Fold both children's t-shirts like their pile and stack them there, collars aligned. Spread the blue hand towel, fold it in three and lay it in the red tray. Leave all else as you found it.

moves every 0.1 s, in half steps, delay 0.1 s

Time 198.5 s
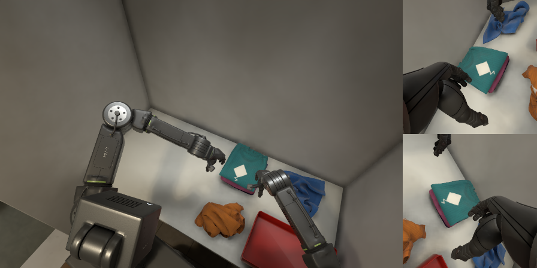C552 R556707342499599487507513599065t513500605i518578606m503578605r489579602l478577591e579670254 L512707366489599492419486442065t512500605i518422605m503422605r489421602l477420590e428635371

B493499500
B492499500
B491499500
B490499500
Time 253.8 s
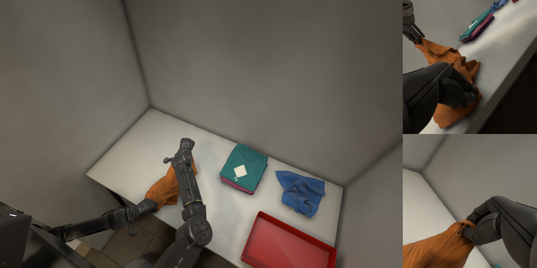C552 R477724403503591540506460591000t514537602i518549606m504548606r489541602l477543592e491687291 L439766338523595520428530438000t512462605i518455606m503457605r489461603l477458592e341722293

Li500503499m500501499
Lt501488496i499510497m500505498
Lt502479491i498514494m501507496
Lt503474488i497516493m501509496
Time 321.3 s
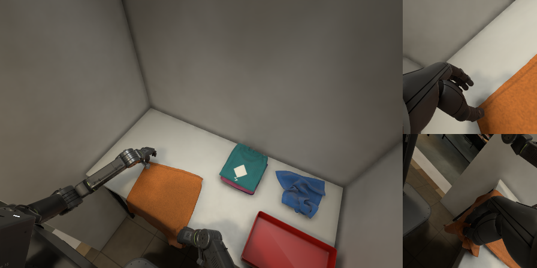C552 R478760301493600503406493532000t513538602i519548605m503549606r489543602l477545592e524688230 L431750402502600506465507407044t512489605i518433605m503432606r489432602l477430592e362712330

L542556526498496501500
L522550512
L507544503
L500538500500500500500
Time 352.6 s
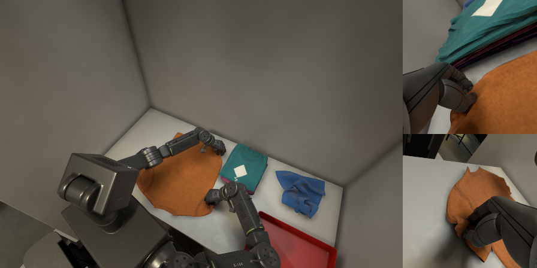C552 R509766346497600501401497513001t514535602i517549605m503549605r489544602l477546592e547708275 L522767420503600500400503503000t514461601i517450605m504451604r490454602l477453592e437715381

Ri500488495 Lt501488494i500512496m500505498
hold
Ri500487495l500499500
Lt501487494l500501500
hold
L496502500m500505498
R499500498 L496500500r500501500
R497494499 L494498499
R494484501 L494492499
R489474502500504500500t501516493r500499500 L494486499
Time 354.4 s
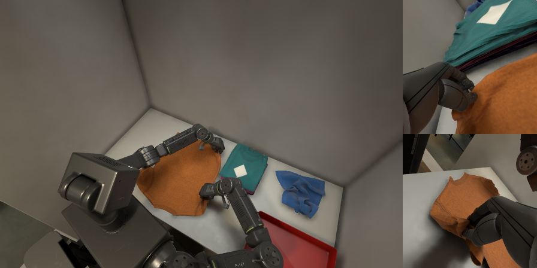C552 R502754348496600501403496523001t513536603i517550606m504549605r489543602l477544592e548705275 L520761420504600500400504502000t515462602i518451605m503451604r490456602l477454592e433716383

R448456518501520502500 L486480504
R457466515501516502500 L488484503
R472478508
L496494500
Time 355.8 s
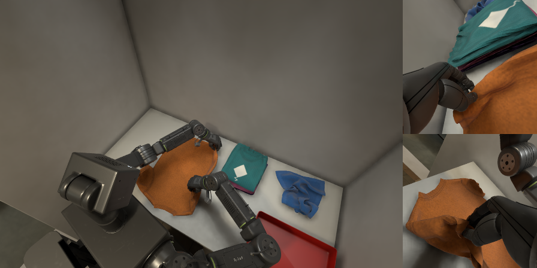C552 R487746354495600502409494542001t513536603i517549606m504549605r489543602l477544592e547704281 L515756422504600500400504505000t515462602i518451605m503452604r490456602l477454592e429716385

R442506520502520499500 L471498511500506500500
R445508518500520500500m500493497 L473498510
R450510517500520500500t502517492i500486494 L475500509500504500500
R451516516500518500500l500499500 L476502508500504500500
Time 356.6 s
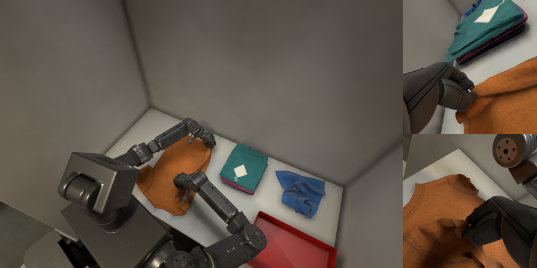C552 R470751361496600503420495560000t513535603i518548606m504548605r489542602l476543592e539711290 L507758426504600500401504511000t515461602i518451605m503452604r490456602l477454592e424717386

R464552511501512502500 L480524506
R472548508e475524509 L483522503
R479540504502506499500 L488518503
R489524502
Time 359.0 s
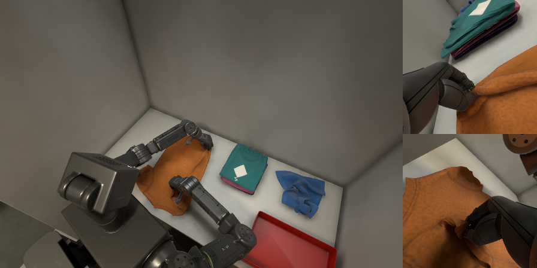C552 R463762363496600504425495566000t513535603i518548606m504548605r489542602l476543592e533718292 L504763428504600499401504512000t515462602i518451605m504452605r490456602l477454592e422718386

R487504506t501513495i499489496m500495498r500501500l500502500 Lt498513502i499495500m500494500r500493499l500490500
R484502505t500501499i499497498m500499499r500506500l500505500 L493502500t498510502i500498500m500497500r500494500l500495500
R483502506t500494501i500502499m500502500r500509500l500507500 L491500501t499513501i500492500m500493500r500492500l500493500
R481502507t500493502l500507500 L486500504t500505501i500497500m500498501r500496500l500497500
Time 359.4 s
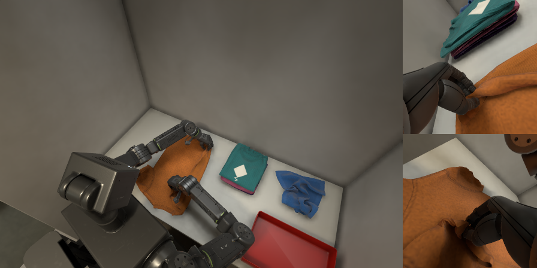C552 R461763364496600504425495566001t513535603i518548606m503549605r489543602l477545592e531718294 L504763428504600499401504512010t513471604i518448605m504448605r490450602l476446592e422718386

R479500511t500488502i500507500m500507500r500508500l500509500 L480500506t500506500i500494500m500494500r500494500l500494500
R475500513t500494501i500504500m500503500r500504500l500505500 L475500509
R472500515t500494500i500505500m500505500r500505500l500507500 L470500509m500497500
R468500517t500499499i500502500m500501500r500502500l500503500 L467498511
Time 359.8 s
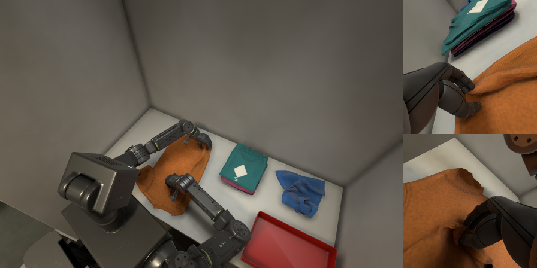C552 R458763366496600503425495566016t513524605i518554605m503554605r489553602l476554592e528719296 L501764429504600499401504512023t512478604i518442605m504442605r490443602l476441592e420718386

R464500522t500498500i500503500m500503500r500503500l500503500 L462498514r500499500
R458500526t500498500r500502500l500502500 L458500517
R458502526r500502500 L457500518
R461498524t500498500i500502500m500502500r500503500l500503500 L458498517t500501500i500499500m500499500r500499500l501499500
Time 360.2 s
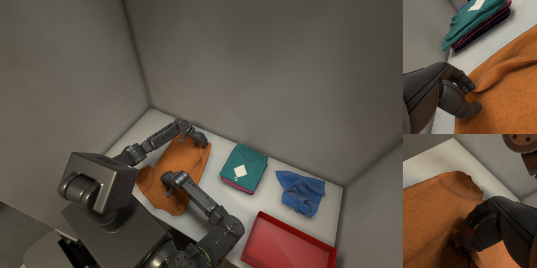C552 R451764371496600503425495566022t513522605i518557605m503557605r489557602l476559592e523720301 L493764432504600499401504512025t512479604i518441605m504441605r489441602l476440592e416719387

R470482516500502500500m500502500 L462484514
R478464509500504500500t500498500i500503500m500503500r500502500l500503500 L467468511500496500500t500502500r500499500l500498500
R486454504500506500500t500498500i500502500m500502500 L474460507
R493454500500506500500r500501500 L482460504500494500500
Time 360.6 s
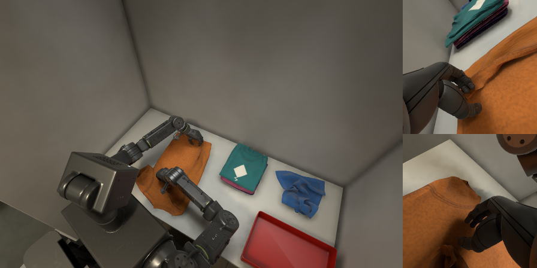C552 R446760374496600503426495567027t512520604i518559605m503559605r489560602l476562592e518720306 L487761435504600500401504511027t512481604i518440605m503441605r489440602l477438592e411719388

R496466498 L489472502
hold
hold
hold
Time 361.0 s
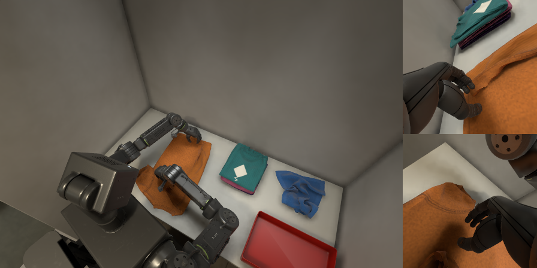C552 R445756375496600503427495568028t512519604i518560605m503560605r489560602l476562592e519718307 L485757436504600499400504509028t512481604i518440605m503440605r489440602l477438592e408718389

hold
R512500485500506500500t500502500r500498500l500498500 L503500498501502502500
R525500472500514500500t501507499i500497500m500498500r500495500l500495500 L506502499
R545500455500522500500t500504500i500496500m500495500 L512506500500504504500
R557500443499526498500t500504500i500496500r500495500l501495500 L516508499500504504500
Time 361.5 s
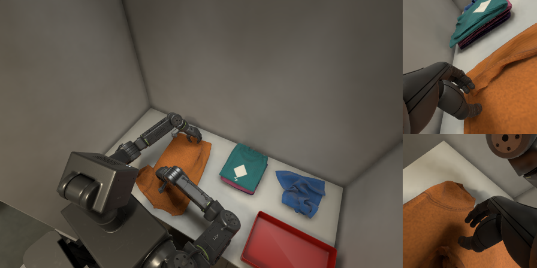C552 R447756372496600503430495572023t513523604i518559605m503559605r489557602l476559592e520719305 L486757436503600500401503510028t512481604i518440605m503440605r489440602l477438592e409718389

R560504441499526498500t500502500i500496500m500495500 L517510501500504504500
R556506446499526498500t500503500i500496500m500496500r500497500l500497500 L514512500
R545510455499522498500t500501500i500498500m500499500l500498500 L512514500502502503500
R537514465499518498500t500505499i500498500m500499500r500498500l500498500 L509516499
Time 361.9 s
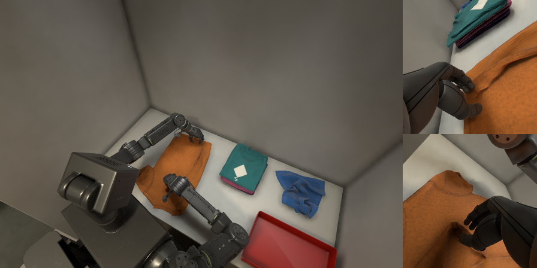C552 R457756363497600503442496582015t513526604i518554605m503553605r489553602l477555592e527722294 L489759437501600499401501512028t512481604i518440605m503440605r489440602l477438592e413716390

R530526469499514498500t500501500m500498500l500498500 L508520497
R527536476499512498500t500502500m500499500r500498500 L507522496500500500500
R521540480500510500500t501508498i500496499m500497499r500499500 L507520496
R515536486t500499500i499500500m500499500e505506478 L507516496
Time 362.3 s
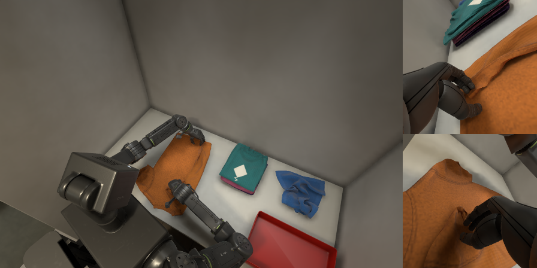C552 R463761358498600503450497586011t513528604i518552605m503552605r489551602l477553592e529724286 L490763437500600500401500512028t512481604i518440605m503440605r489440602l477438592e415716389

R504524500500504500500t500506498i500496499m500497499 L510510494
R493512516t499497502i500500501m500500501 L516504492
R485504536t500502500i500499500m500499500r500496500l500496500 L522500491
R477500550t501508497i500496498m500498499r500495500l500495500 L526498489
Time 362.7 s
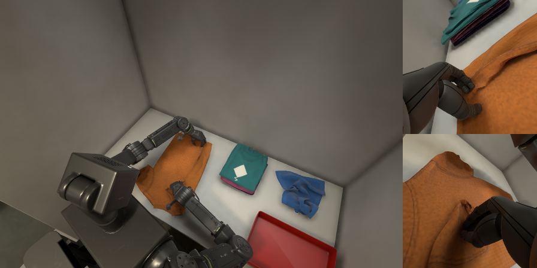C552 R463765359498600503452497587006t513531604i518550605m503550605r489551602l477552592e529725284 L492765436500600500401500512028t512481604i518441605m503441605r489440602l477438592e417716389

R474500556t501511496i500494498m500496499r500494500l500494500 L528498487m500499500
R471498559t500505499i500497500m500498500r500497500 L527498486
R471498559t500500501i500500501 L528498485
R473496555t500498501 L527498486
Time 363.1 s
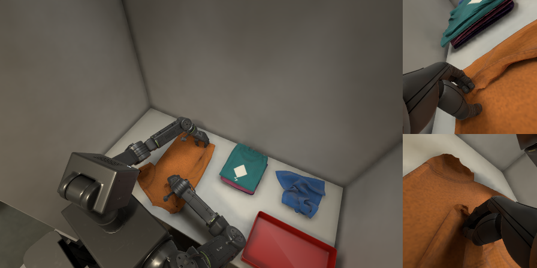C552 R459765369498600503452497587000t513537602i518547604m503547604r489545602l477546592e524725292 L497765434500600500401500512028t512481604i518441605m503440605r489440602l477438592e421716388

R480494540t500497501i500501500m500501500r500501500l500502500 L520494490
R486488523t500494501i500503500m500503500r500505500l500505500 L512488493500498500500t500501500i500499500m500499500r500499500l500499500
R493468507504500502500t499490502i500506501m500506501r500507500l500506500 L503468493501494497500
R497450499t499493501i500504501m500504501r500506500l500506500 L497450492500492496500i500498500r500499500
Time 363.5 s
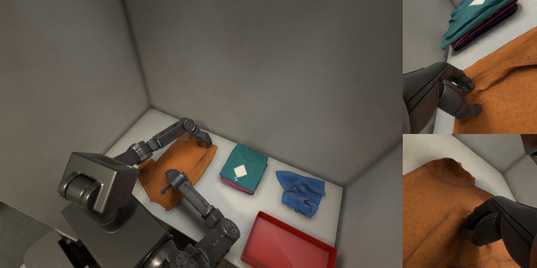C552 R456765376498600503452497587001t513534603i518548604m503548604r489546602l477548592e519724299 L500765433500600500401500512029t512481604i518440605m503440605r489440602l477438592e424715388

R499442494507500503500t500492501i500506501m500506501r500507500l500506500 L493442493500490493500r500499500
R500448493i500504500m500504500l500506500 L494446494500490496500
R500466493 L495466496
L498482497
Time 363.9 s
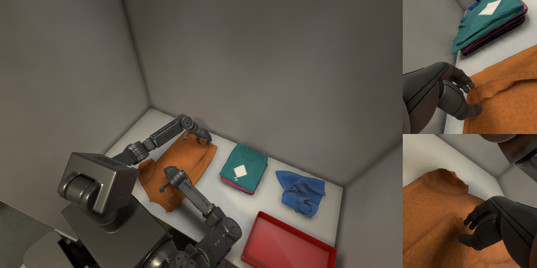C552 R455755375497600506452494587018t513524605i518555605m503555605r489555602l477557592e521723300 L499755432503600500400503506031t512482604i518439605m503439605r489438602l477437592e419716388

hold
hold
hold
R521494496501502502500t500499500i500501500m500501500r500501500 L477492500501500497500t501501500m500499500l500499500
R545488493t500498500i500502500m500502500r500502500l500502500 L449484506501498497500t501502500i500499500r500499500l500498500e451502509
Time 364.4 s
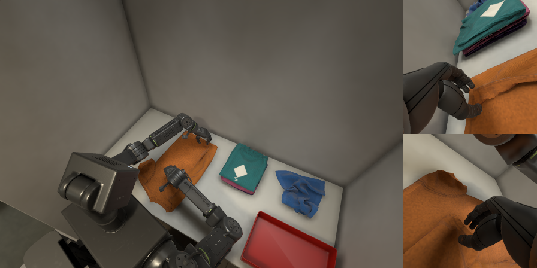C552 R455754375497600506452493587020t513523605i518555605m503555605r489556602l477558592e521722300 L499754432503600500400503505031t512482604i518438605m503439605r489438602l477437592e418716389

R578480493503504501500i500502500m500502500r500502500 L415476511501496497500m500499500e412496517
R601476496t500498500i500502500m500502500r500502500l500502500 L390470510499494498500i500499500m500499500r500498500e389492515
R612474506502504499500t500498500i500502500m500502500r500502500l500502500 L380468504499494498500m500499500e380490509
R612474513500504500500t500498500i500502500m500502500r500502500l500502500 L385468497498494497500t500501500i500499500m500498500l500499500e378482505
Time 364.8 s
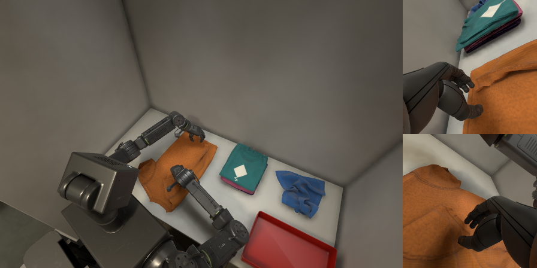C552 R466752375496600507453492588023t513521605i518557605m503558605r489558602l477560592e528720296 L487751434505600500400505503033t513484604i518438605m503438605r489437602l476435592e405716391

R603476525501506502500t500498500r500502500 L400472483498494497500m500499500e386480498
R593478536t500498500i500502500m500502500l500502500 L415478470498494497500t500502500i500499500m500499500r500499500l500499500e399482490
R582480548503506501500i500501500m500501500r500501500 L435482456499494498500
R577480558i500501500m500501500r500501500 L447484446501494497500i500499500m500499500r500499500l500499500
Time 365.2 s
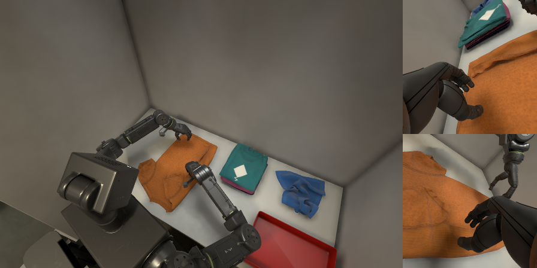C552 R484748379496600507456492589028t513519605i518560605m503560605r489560602l477562592e536714292 L469746433507600500400507499035t513485604i518437605m503436605r489436602l476434592e385714390

R570482567503506501500t500499500 L454486434499492498500
R568484575503506501500 L455488432500492496500i500499500m500499500r500499500
R567484585503506501500 L453490425498492497500
R567488588502506499500t500499500i500501500l500501500 L455492424498492497500
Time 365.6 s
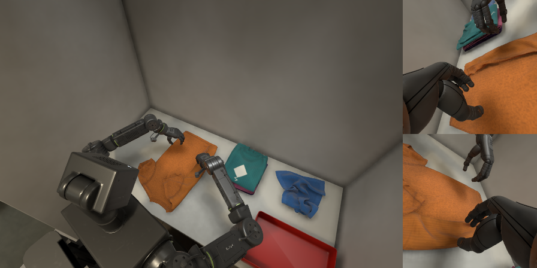C552 R497745390495600508458490590030t512518605i518561605m503561605r489561602l476563592e537709297 L461744423509600501401509495037t513486604i518436605m503435605r489435602l476434592e371711386

R557490580 L461494430499494498500
R542492563502504499500 L471496443499496498500
R525496536 L482498464
R511496517
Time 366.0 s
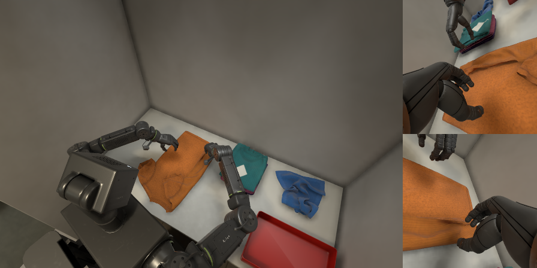C552 R507743405495600509461490591031t512518605i518561605m503561605r489561602l476563592e532704307 L454743411510599501401510491038t513486604i518435605m503435605r489435602l476434592e358707381

hold
hold
hold
hold
R502500496 L501498497
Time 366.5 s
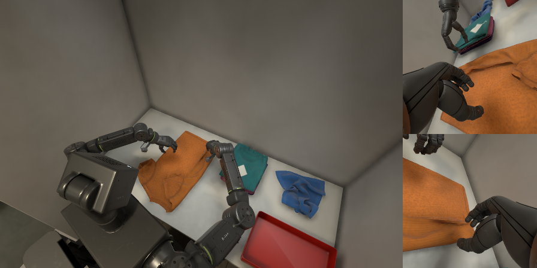C552 R509743407496600509461490592031t512517605i518561605m503561605r489561602l476563592e531703309 L453743410510599501401510490038t513486604i518435605m503435605r489435602l476434592e357706380

R504500495 L502498496 B500500501
R506498494 L505498497 B500500502
R507498493500502500500e507494496 L507498496 B500500504
R511498491 L510498496500502500500 B500500505
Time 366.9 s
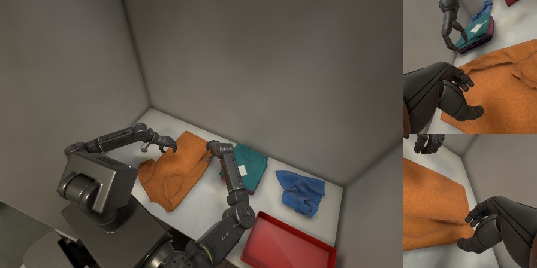C552 R509743407496599509461490592031t512517605i518561605m503561605r489561602l476563592e531703309 L453743410510599501401510490038t513486604i518435605m503435605r489435602l476434592e357706380

R513498490500504500500 L514498496 B500500507
R516498488501504502500 L517498497500504500500 B499500508
R518498487501506502500 L520500494500504500500 B499499509
R521498485 L522498493502506499500 B500499510
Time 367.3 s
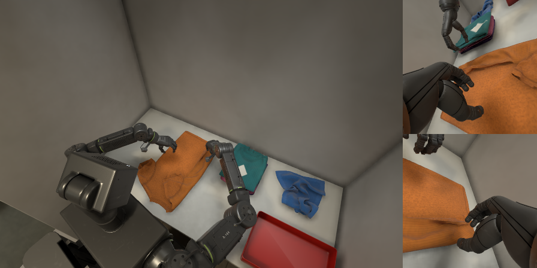C552 R508743407496599509461490592031t512517605i518561605m503561605r489561602l476563592e532703309 L452743410510599501401510490038t513486604i518435605m503435605r489435602l476434592e357708379

R524498482502506499500 L524498492502506499500 B500499511
R529500482500506500500 L527498495500506500500 B499500513
R529500479500508500500 L530498495500506500500 B499500514
R528498478500508500500 L531498493500506500500 B500500515
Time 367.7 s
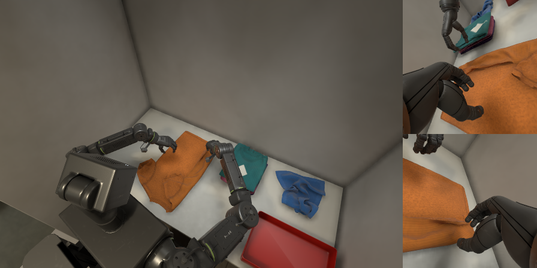C552 R509743407496599510461489592031t512517605i518561605m503561605r489561602l476563592e534703309 L452743410510599501401510490038t513486604i518435605m503435605r489435602l476434592e358710378

R533498477500508500500 L533498493500508500500 B500499516
R537498477500508500500 L538498493500508500500 B499499517
R541498475500508500500 L540498492500510500500 B499499518
R540498473500508500500 L541498491502510499500 B499499518
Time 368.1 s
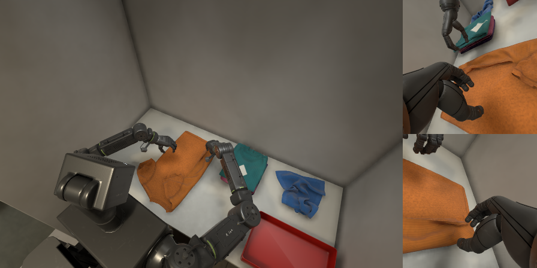C552 R508743407496599510461489592031t512517605i518561605m503561605r489561602l476563592e536704310 L452743410510599500401510489038t513486604i518435605m503435605r489435602l476434592e359713376

R541498472500510500500 L542498492502510499500 B499499519
R544500472500510500500 L545498493502510499500 B499499520
R546498471500510500500 L547498492500510500500 B500500522
R547498470500510500500 L549498491500510500500 B500500522
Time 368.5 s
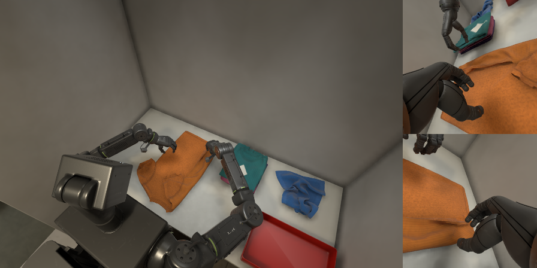C552 R508743407496599510461489592031t512517605i518561605m503561605r489561602l476563592e538704310 L452743410511599501401511490038t513486604i518435605m503435605r489435602l476434592e361716374

R546498469500512500500 L550500490500510500500 B499499523
R548500468500512500500 L550498490500512500500 B499499523
R552498465500512500500e528492466 L552496489500512500500 B499499524
R553500467500512500500 L553498490500512500500 B499499524
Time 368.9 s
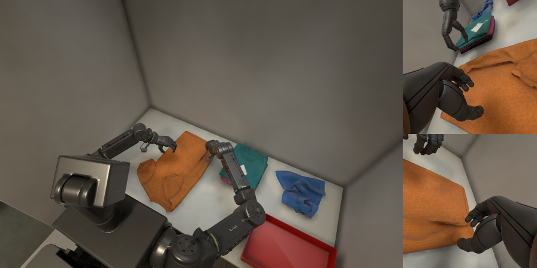C552 R508743407496599510461489591031t512517605i518561605m503561605r489561602l476563592e541704311 L452743410510599501401510489038t513486604i518435605m503435605r489435602l476434592e362718372

R551500468499512498500 L554498492502512499500 B499499525
R552500465500512500500 L555498489502512499500 B499499525
R552498465500512500500 L556498491502512499500 B499499525
R554498466500512500500 L555498489500512500500 B499499525
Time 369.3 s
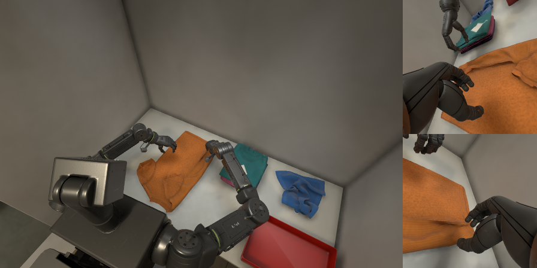C552 R508743407496599510461489591031t512517605i518561605m503561605r489561602l476563592e544703312 L452743410510599501401510489038t513486604i518435605m503435605r489435602l476434592e364720369

R554498466500512500500 L556498491500512500500 B499499525
R554498466500512500500 L556498491500514500500 B499499525
R553498464500514500500 L556498491500514500500 B499499525
R553498464500514500500 L555498489502512499500 B499499526
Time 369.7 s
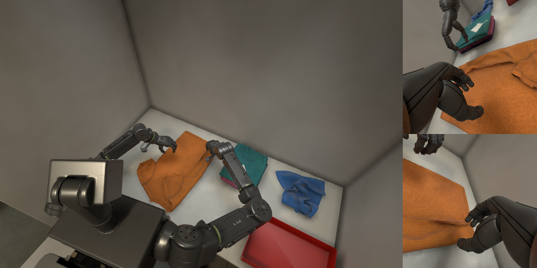C552 R508743407496599510461489591031t512517605i518561605m503561605r489561602l476563592e547703312 L452743410510599501401510490038t513486604i518435605m503435605r489435602l476434592e366720367

R553500464500512500500 L555498489502512499500 B499499526
R553498467499512498500 L555498489502512499500 B499499525
R553498467499512498500 L553498490500512500500 B499499524
R551498468500512500500 L553498490500512500500 B499499524
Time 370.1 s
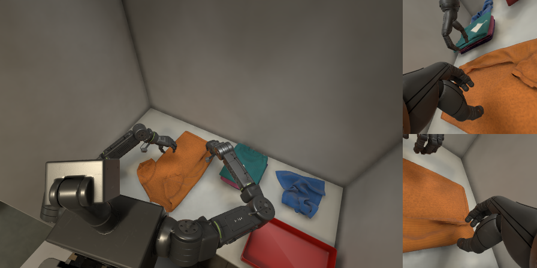C552 R508743407496599510461489591031t512517605i518561605m503561605r489561602l476563592e549701313 L453743409510599501401511490038t513486604i518435605m503435605r489435602l476434592e368720365

R551498468500512500500 L551498492500512500500 B499499524
R548500468500512500500 L550498493500512500500 B499499524
R548500468500512500500 L549498491500512500500 B499499523
R546498469500512500500 L547498492502510499500 B499499522
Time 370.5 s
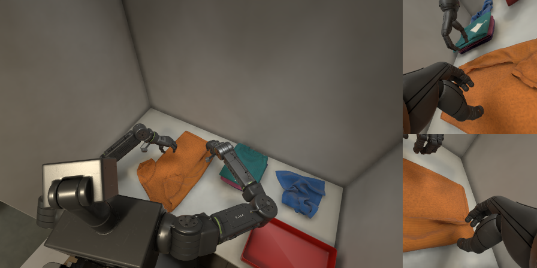C552 R509743407496599510461489592031t512517605i518561605m503561605r489561602l476563592e551700314 L453743410510599501401510490038t513486604i518435605m503435605r489435602l476434592e370719362

R545498470500510500500 L547500492502510499500 B499499521
R541498472500510500500 L544500491502510499500 B499499521
R540498473500510500500 L542498492500510500500 B499499520
R539498476500510500500 L540498492500510500500 B500499519
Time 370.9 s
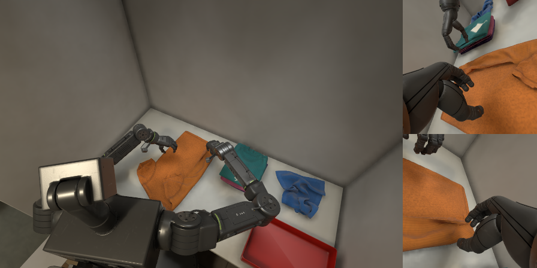C552 R509743407496599510461489592031t512517605i518561605m503561605r489561602l476563592e553697314 L453743409510599501401510490038t513486604i518435605m503435605r489435602l476434592e372719360

R539498476500510500500 L540498492500510500500 B500500518
R537500477499508498500 L536498494500508500500 B499500517
R533498477499508498500 L535498495500508500500 B499499516
R530496476500508500500 L532498492502508499500 B499499515
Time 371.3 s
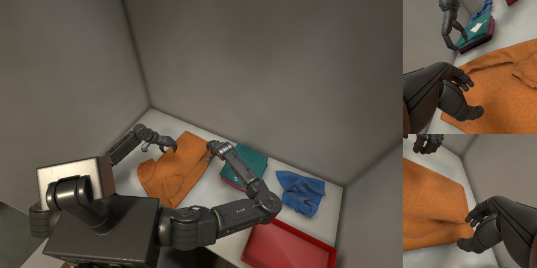C552 R509743407496599510462489592031t512517605i518561605m503561605r489561602l476563592e554694315 L453743410510600501401510490038t513486604i518435605m503435605r489435602l476434592e374717358

R529498479500508500500 L531498493502508499500 B500500514
R526500481500506500500 L527498495 B500500513
R523498483500506500500 L521498496499506498500 B500499512
R519498486 L521498496 B499499511
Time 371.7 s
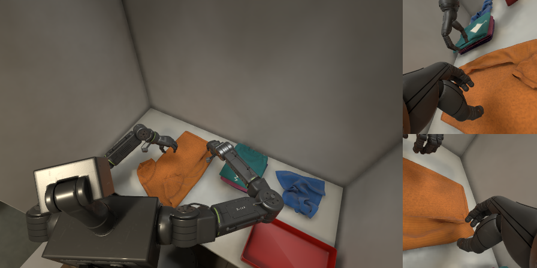C552 R509743407496599510462489592031t512517605i518561605m503561605r489561602l476563592e555692316 L453743410510599501401510490038t513486604i518435605m503435605r489435602l476434592e375716357

R519498486500504500500 L520498494500506500500 B499500510
R518498487500504500500 L517498494 B500500508
R514498489 L513498494500504500500 B500500507
R511498491500504500500 L511500498 B500500505
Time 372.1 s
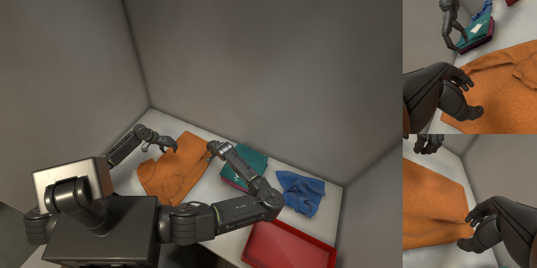C552 R510743407496599510462489592031t512517605i518561605m503561605r489561602l476563592e556690316 L454743409510599501401510490038t513486604i518435605m503435605r489435602l476434592e376716356

R507498493 L508500497500502500500 B500500504
R505498492 L505498497 B500500503
hold
L501498497
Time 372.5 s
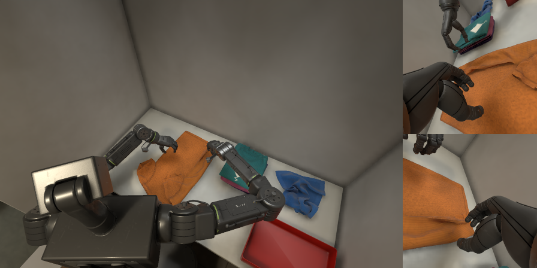C552 R510743407495599510462489592031t512517605i518561605m503561605r489561602l476563592e556688316 L454743410510599501401510490038t513486604i518435605m503435605r489435602l476434592e377715356

hold
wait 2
R487498510 L485498498e485494502
R474498526 L469498496500502500500e465488505
R456500546500498500500 L447500495501506497500e442482506
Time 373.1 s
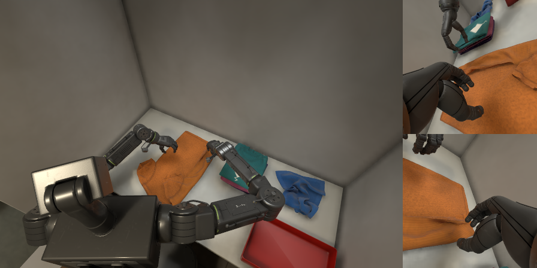C552 R509743407495599510462489592031t512517605i518561605m503561605r489561602l476563592e556689317 L453743409510599501401510490038t513486604i518435605m503435605r489435602l476434592e376715356

R442502562 L431502496501508497500e434486501
R434502572499498498500 L425504493501508497500e435492494
R432502573499498498500 L424506491499510498500e438492492
R432504573501496497500 L428506486499510498500e440488490
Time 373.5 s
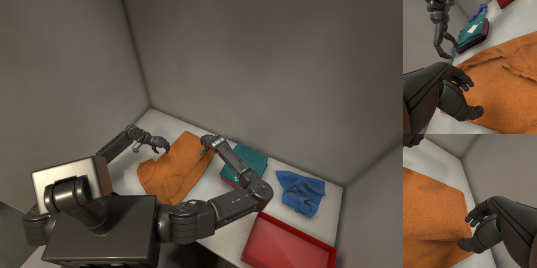C552 R500744418496600509461490591031t512517605i518561605m503561605r489561602l476563592e550696327 L442744409512599501401512495038t513486604i518435605m503435605r489435602l476434592e366713356

R434506572501496497500 L429506485499510498500e445490487
R434508572499496498500 L433506483500510500500e451494486
R434510572499496498500 L434510482500510500500e453494485
R434514572499496498500 L439512482500512500500e452488487
